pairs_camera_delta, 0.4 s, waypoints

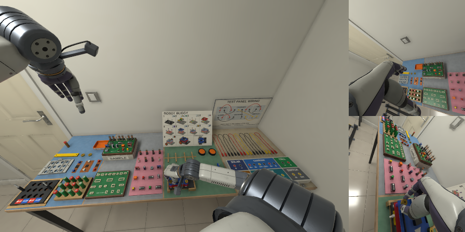R -21 370 663, -2 81 59, -86 -32 40, 5, tips 15 31 124, 16 59 126, 7 44 66, -10 41 59, -22 41 53. L -335 -46 413, 0 82 57, 61 46 -65, 96, tips 15 12 123, 21 -106 124, 4 -106 125, -13 -107 122, -28 -104 102. Base. Camera 788, 0 -82 -57

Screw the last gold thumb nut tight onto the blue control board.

R: position x=-2 y=+3 z=+3 rotation rx=-0.5 ry=+0.0 rz=+0.0 grip=-5 thumb thumb_x=+1 thumb_y=+7 thumb_z=-2 index index_x=+1 index_y=-6 index_z=-2 middle middle_x=+0 middle_y=+0 middle_z=+0 ring ring_x=+0 ring_y=+0 ring_z=+0 little little_x=+0 little_y=+0 little_z=+0 | L: position x=+0 y=+0 z=+0 | base forward=+0 left=+0 turn_left=+0.0
